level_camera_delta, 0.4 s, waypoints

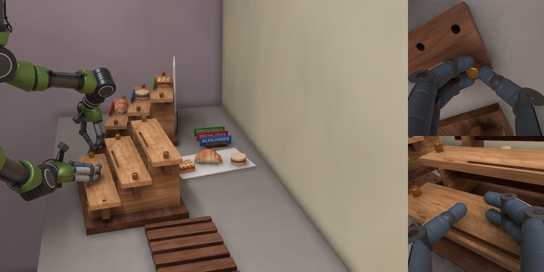R -324 646 1375, 66 26 71, 73 0 -68, 21, tips 0 -20 145, 12 18 147, -12 18 147. L -380 690 1664, 4 100 -2, -87 5 48, 3, tips 0 10 144, 12 -11 147, -12 -8 146. Base. Camera 753, 0 37 93, 100 0 0

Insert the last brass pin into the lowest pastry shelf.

R500500500499500500499t500500500i500501500m500500500 L502459498500501500497t500485492i500515493m500512495 B500500500
